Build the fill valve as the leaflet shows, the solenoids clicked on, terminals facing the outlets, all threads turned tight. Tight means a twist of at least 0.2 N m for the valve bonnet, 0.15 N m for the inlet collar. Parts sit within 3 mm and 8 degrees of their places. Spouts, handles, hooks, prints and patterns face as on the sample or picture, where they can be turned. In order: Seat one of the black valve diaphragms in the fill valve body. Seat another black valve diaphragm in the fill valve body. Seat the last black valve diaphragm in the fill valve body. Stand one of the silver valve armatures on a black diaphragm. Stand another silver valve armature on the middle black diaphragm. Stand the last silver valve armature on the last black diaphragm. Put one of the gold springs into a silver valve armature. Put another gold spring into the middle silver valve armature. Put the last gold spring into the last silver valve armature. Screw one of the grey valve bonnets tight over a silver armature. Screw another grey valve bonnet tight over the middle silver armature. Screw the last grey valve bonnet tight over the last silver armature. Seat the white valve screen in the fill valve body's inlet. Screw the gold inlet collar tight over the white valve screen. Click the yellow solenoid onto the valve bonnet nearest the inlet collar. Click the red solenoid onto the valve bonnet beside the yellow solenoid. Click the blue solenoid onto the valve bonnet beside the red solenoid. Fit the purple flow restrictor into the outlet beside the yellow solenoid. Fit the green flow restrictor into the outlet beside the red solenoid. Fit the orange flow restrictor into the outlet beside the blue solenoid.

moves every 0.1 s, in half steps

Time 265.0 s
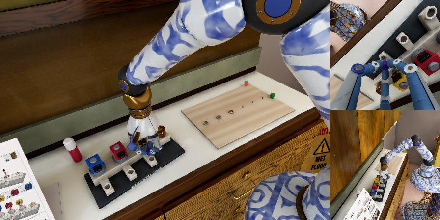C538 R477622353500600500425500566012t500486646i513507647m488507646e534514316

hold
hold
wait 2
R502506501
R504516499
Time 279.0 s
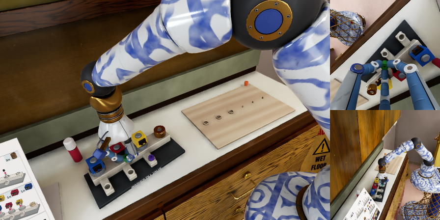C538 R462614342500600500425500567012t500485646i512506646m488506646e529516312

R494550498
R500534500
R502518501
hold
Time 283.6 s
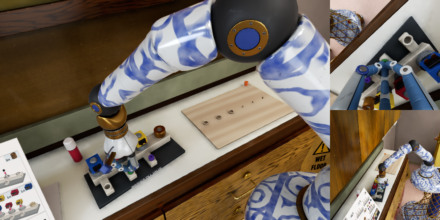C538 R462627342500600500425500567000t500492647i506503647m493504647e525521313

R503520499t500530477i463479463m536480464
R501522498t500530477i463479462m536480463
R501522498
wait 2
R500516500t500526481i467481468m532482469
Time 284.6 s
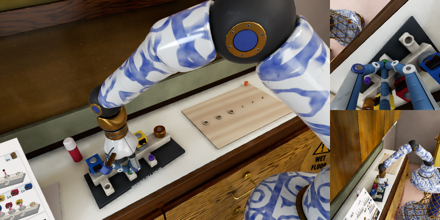C538 R462627342500600500425500567009t500486645i510506645m490506645e524521313

R503484499
R502474501t500497501
R500466500
R501452503
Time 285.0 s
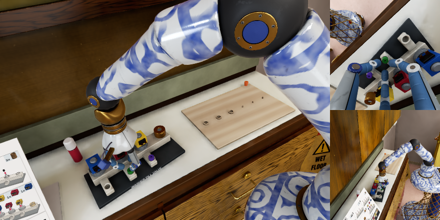C538 R462622342500600500425500567022t500481646i516510646m484509646e526519313

R508438507t500497500i503501500m497502500
R530444528t500497500i503502500
R553460549t500497500
R566476564500500500500i502501500
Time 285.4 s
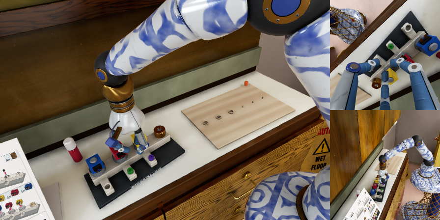C538 R471610349500600500425500567028t500478647i519511646m481511646e534513314

R574490571
R579498575
R581500576503498499500
R581502576
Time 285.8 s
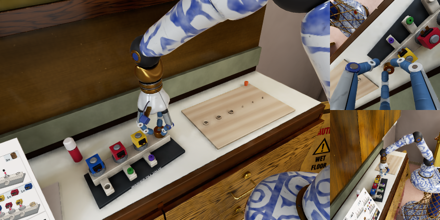C538 R488610366500600501425499566029t500477647i520511646m481511646e542509319

R581502576
R581504576503500499500
R579502575
R581502576
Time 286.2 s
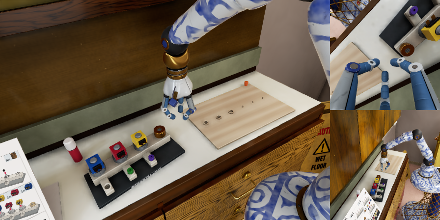C538 R505610382500600502425499566029t500477647i520511646m481511646e548508325

R581502576503500499500
R581502576
R579502575503500499500
R579504575503500499500e512510532
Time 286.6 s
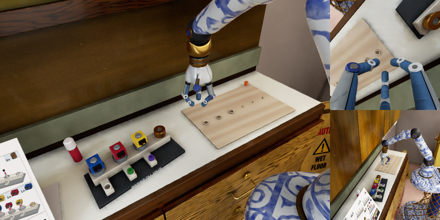C538 R523611399500600503425498566029t500477647i520511646m481511646e553509332

R581504576e511514534
R580502573503500499500
R580502573
R579502575504500499500
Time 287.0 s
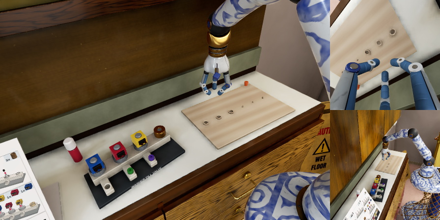C538 R541612416500600504424497565029t500477647i520511646m481511646e556512341

R581502576
R580502573
R580502573503498499500
R579502575
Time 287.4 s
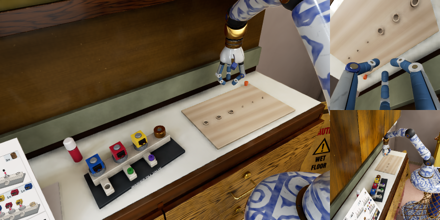C538 R558612432500600505424497565029t500477647i520511646m481511646e562518352

R581504576
R579506575
R578508572504500499500
R577516570
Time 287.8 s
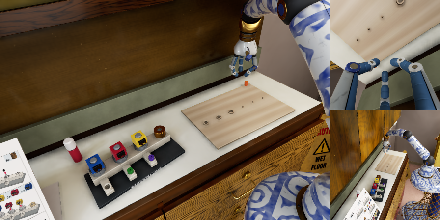C538 R576614449500600506424496565029t500477647i520511646m481511646e570529365

R572526566
R557546554
R541560540
R520552522
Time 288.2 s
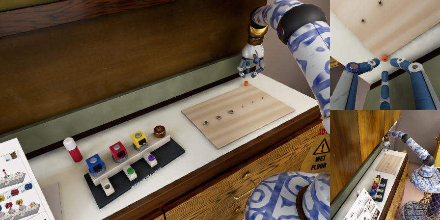C538 R587624459500600506424496565029t500477647i520511646m481511646e579545375

R508534507
R500516500
hold
hold
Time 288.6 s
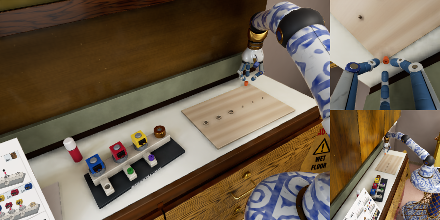C538 R588627460500600507424496565029t500477647i520511646m481511646e579547376

R500498500
R500500500
R499506502
R497512503
R497522503
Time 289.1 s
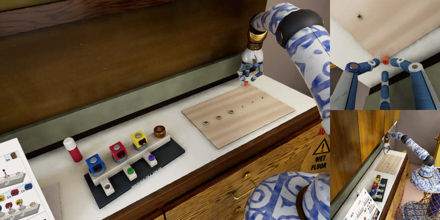C538 R587629460500600507424496565029t500477647i520511646m481511646e579548377

R497528503
R499524504
R499516502t500503500i498499500m502499500
R500508500t500505500i496498500m504498500
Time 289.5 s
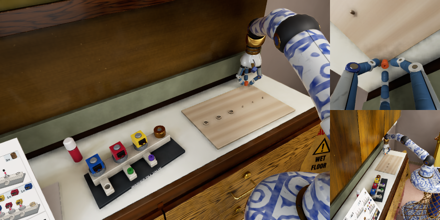C538 R587634461500600507424496565029t500478647i519511646m481511646e579551378

Rt500505500
R500500500t500505500i496498500m504498500
Rt500505500i496497500m504498500
Rt500505500i496497500m504498500
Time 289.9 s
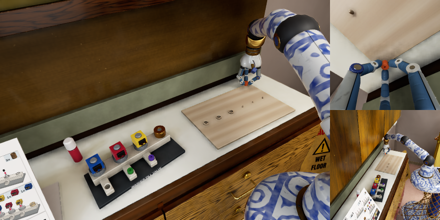C538 R587634461500600507424496565017t500484647i515509647m485509647e579551378

Rt500505500i496497500m504497500
Rt500502499i497498499m502498499
R500494500t500506496i492496495m508495495
R500488500t500510494i487493492m513493492
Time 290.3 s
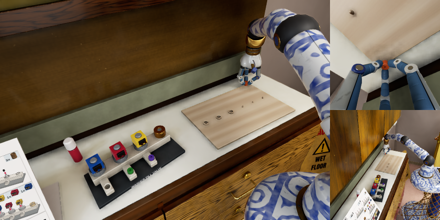C538 R587634461500600507424496565015t500486647i514508647m486508647e579551378

R500490500500496500500t500511494i487492492m513492492
R498488499500490500500m512493493
R494452494500488500500
R485414484500486500500
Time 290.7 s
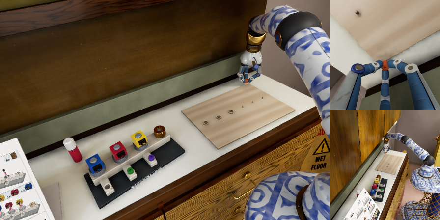C538 R586628460500600507420495560012t500486646i513508646m488508646e579548376

R462414463499484497500
R437434444499482497500
R423460430498480499500e452418443
R421476425496480499500
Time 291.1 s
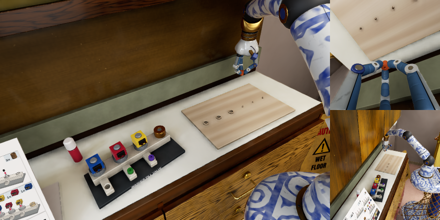C538 R574613449500600508413496549012t500486646i513508646m488508646e572531366

R420472427496478499500
R421462429498476499500
R422470428498476499500
R417488424496474499500
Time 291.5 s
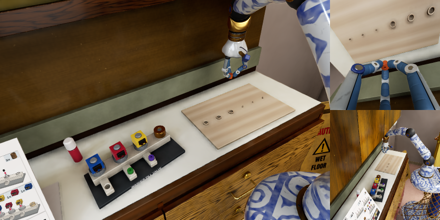C538 R559607435500600507406497535012t500486646i513508646m488508646e565518353

R417498424497472497500
R417498424497472497500
R416498426496472499500
R420500427496472499500m511492493
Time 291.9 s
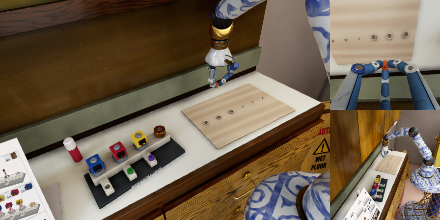C538 R541607418500600506401500514012t500486646i513508646m488508646e561511342

R420500427498472499500
R418500426498472499500
R418500426496472499500
R419500429496470501500
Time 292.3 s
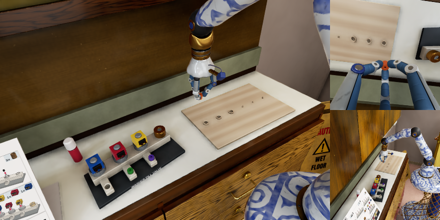C538 R523607402500600505400501493012t500486646i513508646m488507646e557508334

R420500427497470501500
R420498427498472499500
R420500427498472499500
R420500427498472499500i489491493m511492494
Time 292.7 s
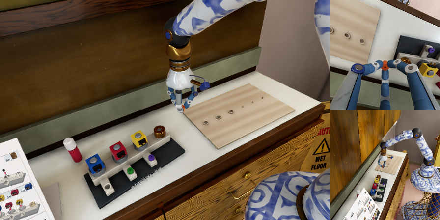C538 R503607384500600503405501468012t500486646i513508646m488507646e553507329

R420500427498472499500
R420500427497472501500
R420500427497474501500
R420500427497476501500
